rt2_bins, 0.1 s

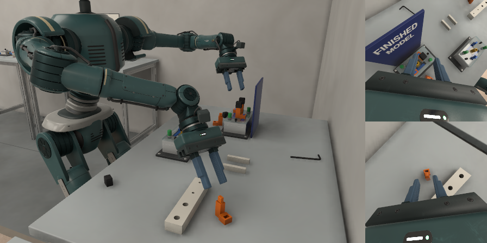R 648 -243 77, 57 -32 -76, -48 -88 1, 34. L 507 267 173, 45 -46 -76, -72 -70 -1, 40. Base. Camera 869 -778 438, -46 81 -35, 87 50 1

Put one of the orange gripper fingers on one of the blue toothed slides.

0 128 128 128 128 128 128 177 128 128 128 128 128 128 162 128 128 128
